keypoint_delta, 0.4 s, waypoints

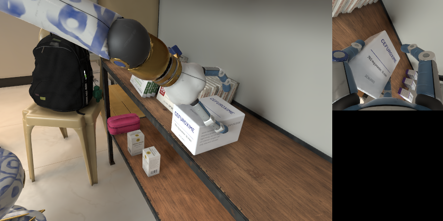R 124 225 454, 72 57 39, 67 -41 -62, 100, tips 0 -64 147, 37 21 148, -59 34 147. Camera 732, 3 48 87, 100 -6 0

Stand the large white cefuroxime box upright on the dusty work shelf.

R543519519512494490491505509t501514501i500500500m516482501
